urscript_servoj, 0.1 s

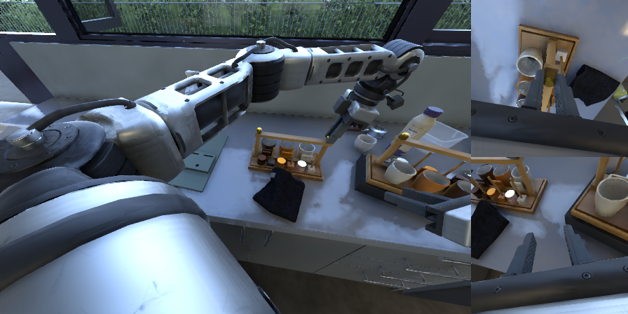R joints 101 46 -118 108 -85 14 -4, 502 -53 123, 40 71 -58, 87 -49 0, 41. L joints 94 13 -91 50 -90 103 -20, 562 144 145, -11 17 -98, -83 -55 0, 17. Torso joints 413. Base. Head 48 45. Camera 95 60 439, 48 52 -71, 74 -67 0
servoj([1.7616, 0.8011, -2.0617, 1.8833, -1.4892, 0.2381, -0.0698]) # right
rq_move(160) # right
servoj([1.6422, 0.2212, -1.5954, 0.8704, -1.5783, 1.7990, -0.3448]) # left
rq_move(216) # left
set_torso([0.413])
set_base([0.000, 0.000, 0.0000])
set_head([0.8308, 0.7854])

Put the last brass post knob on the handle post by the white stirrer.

rq_move(189) # left
set_base([0.000, 0.000, -0.0004])
